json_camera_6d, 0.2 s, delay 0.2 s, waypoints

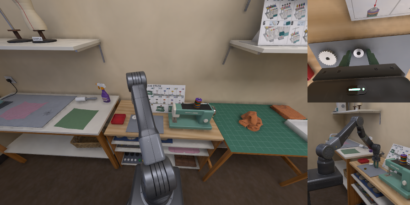R -94 146 1039, 0 79 61, 100 3 -5, 48. Base. Camera 776, 0 -79 -62
{"arm": {"position": [-0.094, 0.146, 1.039], "rotation": [0.057, -0.612, 0.788, 0.998, 0.032, -0.047], "gripper": 0.048}, "base": [0.000, 0.000, 0.000]}

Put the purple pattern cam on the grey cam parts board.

{"arm": {"position": [-0.094, 0.135, 1.030], "rotation": [0.043, -0.609, 0.792, 0.999, 0.025, -0.035], "gripper": 0.063}, "base": [0.000, 0.000, 0.000]}
